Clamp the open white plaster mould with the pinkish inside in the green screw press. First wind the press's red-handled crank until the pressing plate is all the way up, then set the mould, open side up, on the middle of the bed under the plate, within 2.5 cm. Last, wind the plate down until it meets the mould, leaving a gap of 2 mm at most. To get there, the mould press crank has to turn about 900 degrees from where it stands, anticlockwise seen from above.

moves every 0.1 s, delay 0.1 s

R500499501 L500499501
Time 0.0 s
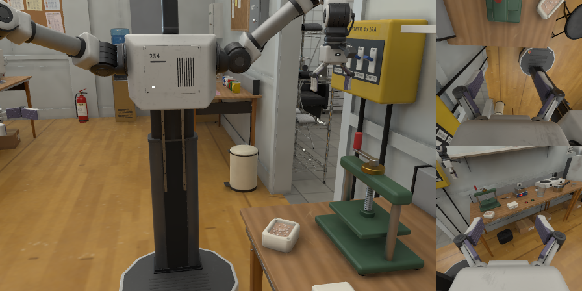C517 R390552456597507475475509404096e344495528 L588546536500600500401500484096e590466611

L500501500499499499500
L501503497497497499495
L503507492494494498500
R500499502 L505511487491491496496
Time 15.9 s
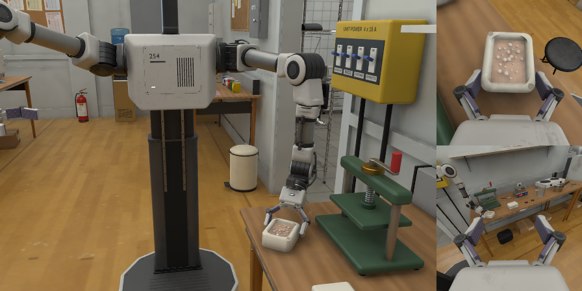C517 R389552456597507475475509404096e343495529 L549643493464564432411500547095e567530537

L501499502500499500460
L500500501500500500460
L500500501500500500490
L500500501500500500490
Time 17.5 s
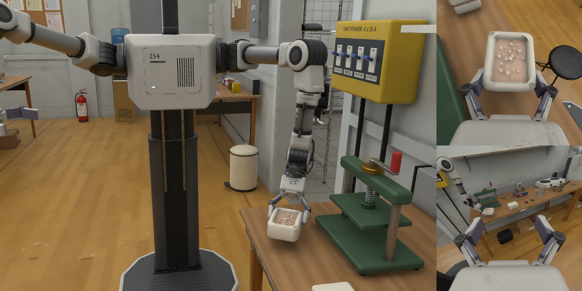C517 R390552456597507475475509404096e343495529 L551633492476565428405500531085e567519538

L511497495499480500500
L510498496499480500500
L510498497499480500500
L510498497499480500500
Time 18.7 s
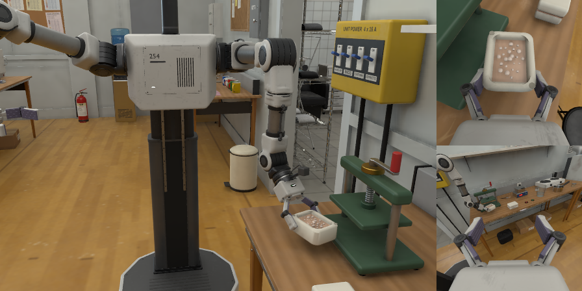C517 R390552456597507475475509404096e343495529 L565633486540565435415500448085e543519528

L510498496499480500500
L510499497499480499500
L510499497499480499500
L510498497499480499500
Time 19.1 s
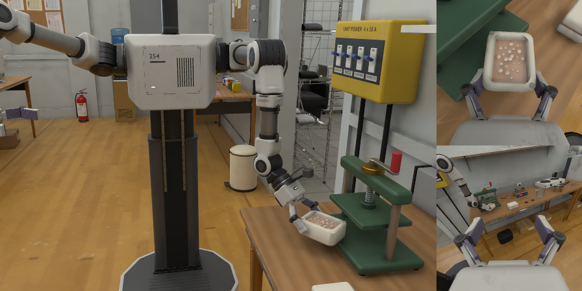C517 R390552456597507475475509404096e343495529 L569633484557565449433500425085e536520526

L509498496499480500500
L509498496499480500500
L509498497499480499500
L510499497499480499500
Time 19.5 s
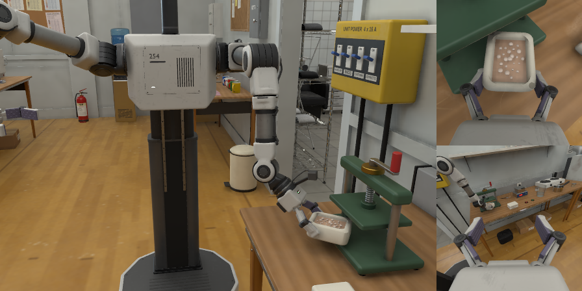C517 R389552456597507475475509404096e343495529 L573633482570565471461500408085e531524525

L509499497499480499500
L509498497499480499500
L509498497499481499500
L509499497499481500500
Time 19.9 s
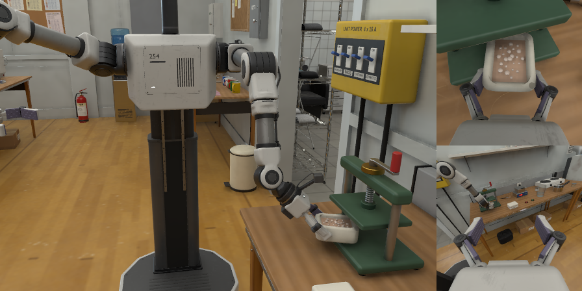C517 R390552456597507475475509404096e343495529 L577633480576564492490500401085e531531525

L509499498499482500500
L506499499500486499500
L504498500500491499500
hold
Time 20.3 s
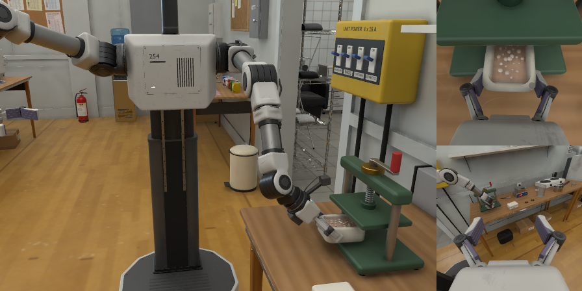C517 R390552456597507475475509404096e343495529 L580634479576565511513501401085e532540526

hold
L501498502500500499500
L501498502
hold
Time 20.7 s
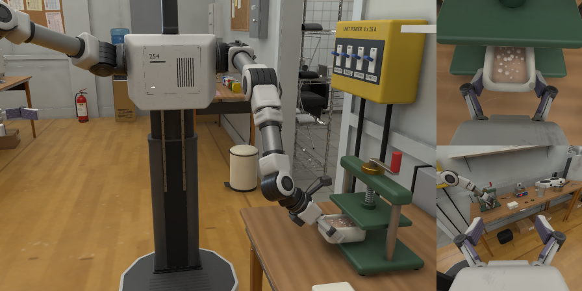C517 R389552456597507475475509404096e343495529 L580634479576564512515500401085e532540526

hold
L500497502
L503497503
L508498503
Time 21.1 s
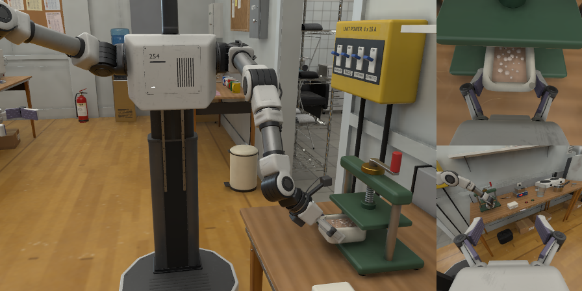C517 R390552456597507475475509404096e343495529 L581634479576564512515500401085e532540526

L516499504
L523499506
L526499506
L526499506
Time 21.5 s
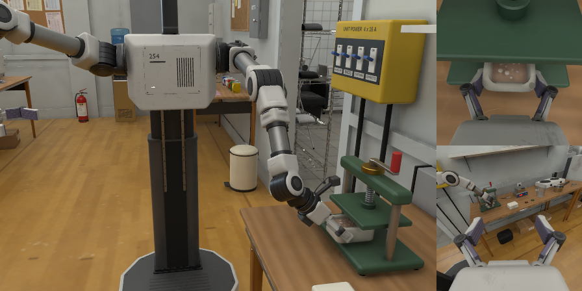C517 R390552456597507475475509404096e343495529 L589634480575565512515500401085e538541527

L521500505
L514502504
L506502503
hold
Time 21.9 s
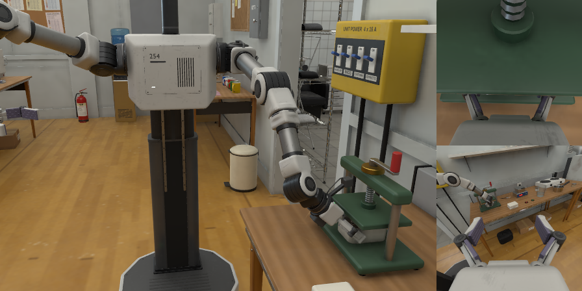C517 R390552456597507475475509404096e343495529 L596636481576564512515500401085e541543528

L500499503
hold
hold
L501500502500500500511
hold
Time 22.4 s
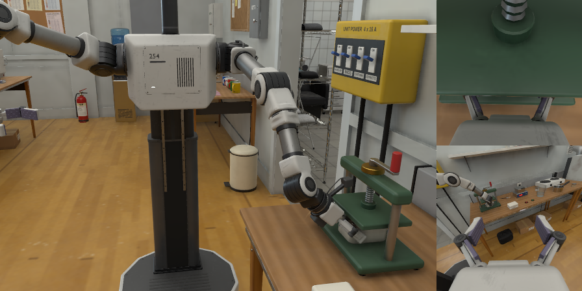C517 R389552456597507475475509404096e343495529 L596636481576564512515500401085e541543528

hold
hold
L497498501
L490496500
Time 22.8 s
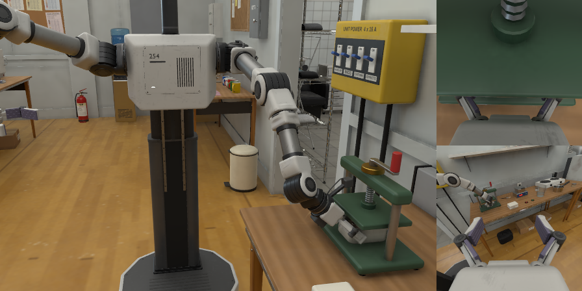C517 R389552456597507475475509404096e343495529 L596636481576564512515500401096e542544528

L480492499
L469488497
L464481495500501500500
L465473493501504501500
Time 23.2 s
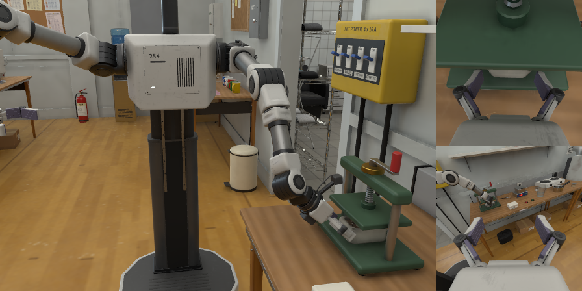C517 R389552456597507475475509404096e343495529 L584631479576564511514500401096e534537526

L476463492501509503493
L489454492501513504500
L499447491501516505491
L502447491502517505500
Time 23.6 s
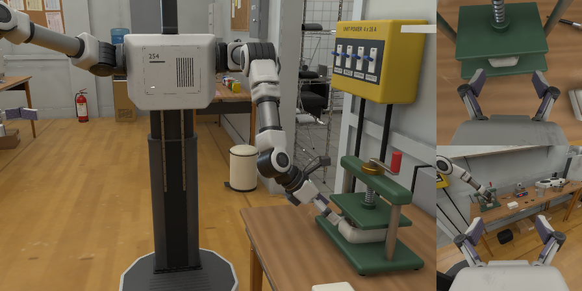C517 R389552456597507476475509404096e343495529 L577614475574567499497501400083e531515526

L503447491502518505495
L505448491502518505500
L508450492502518505497
L513453492502518505500
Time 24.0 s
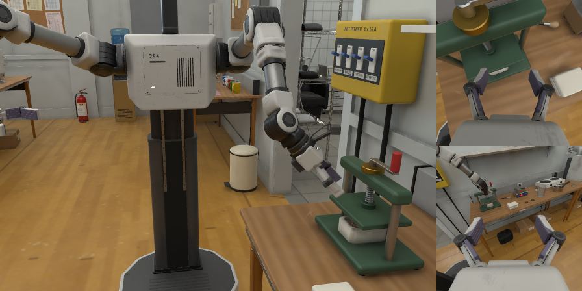C517 R389552456597507476475509404096e343495529 L578595472568572484474503403076e533498530

L518458493501517505497
L523460493501518505500
L527464494502518505500
L532467494502518505500
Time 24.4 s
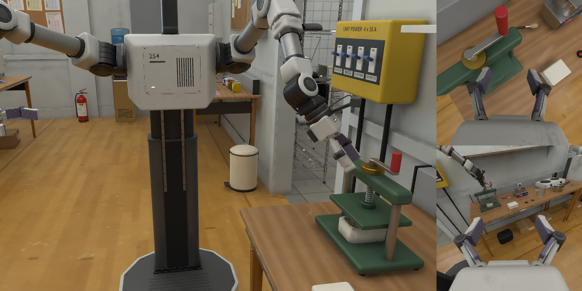C517 R389552456597507476475509404096e343495529 L587576468555577468447503415072e546480542

L534472495501516505500
L534478497501515504500
L529484498501512502500
L520490499500508501500
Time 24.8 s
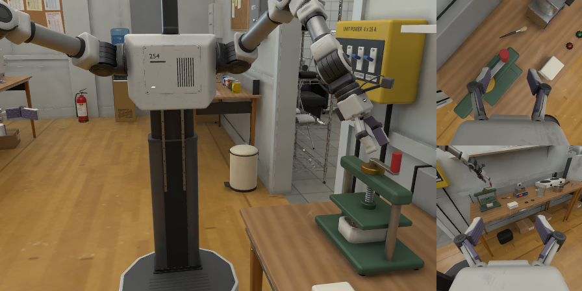C517 R390552456597507475475509404096e343495529 L601567466542581460431501428072e560477551

L510494500500504501500
hold
L500499502
L500500502
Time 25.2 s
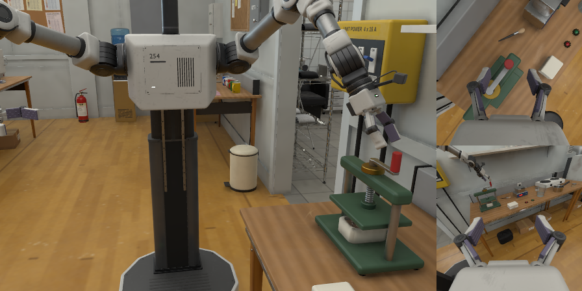C517 R390552456597507475475509404096e343495529 L603565465540582458428500431072e563478552

hold
L502502501500500500493
L504507498
L507514494500500500481
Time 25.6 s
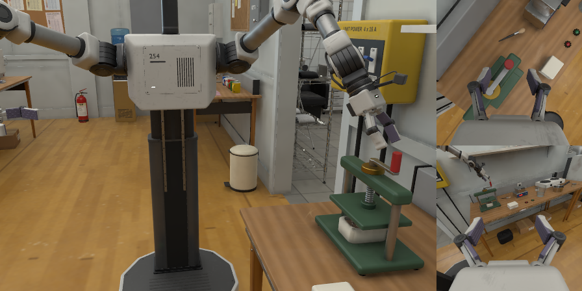C517 R390552456597507475475509404096e343495529 L604566465540582458428500431065e563478552

L510520491
L510521490500500500492
L508517492
L505510496499500499500
